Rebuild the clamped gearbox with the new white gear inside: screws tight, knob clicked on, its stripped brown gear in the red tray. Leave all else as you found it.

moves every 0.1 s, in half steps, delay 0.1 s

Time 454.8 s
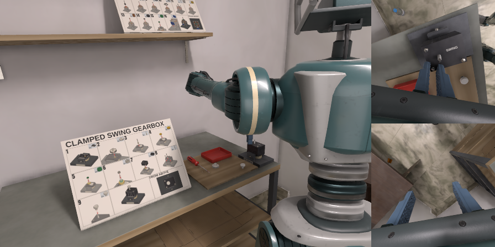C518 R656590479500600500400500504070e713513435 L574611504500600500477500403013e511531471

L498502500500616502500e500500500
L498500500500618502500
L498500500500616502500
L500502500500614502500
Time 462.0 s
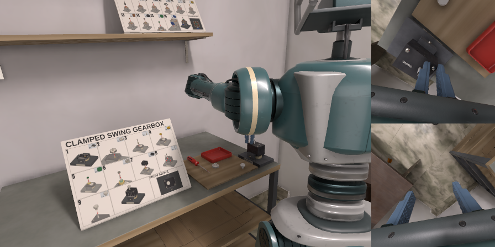C518 R656589479500600500400500504070e713513435 L574611504500600500422500562013e511532471

L500502500500526500500
hold
hold
L498500500500452500493
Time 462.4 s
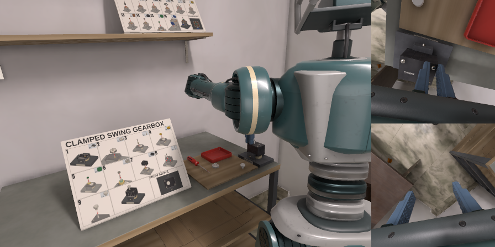C518 R656590478500600500400500504070e713513435 L574611504501600500445500583014e510532471

L498500500500406500500e506490502
L500500500500386500500
L500500500500384498500
L500500500500384498500
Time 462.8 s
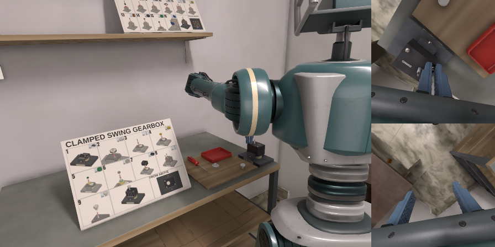C518 R656590478500600500400500504070e713513434 L574611504500600500406500533007e511531471

L500500500500384498500
L500502500500382500500
L500502500500384500500
L500502500500386498500e504494502
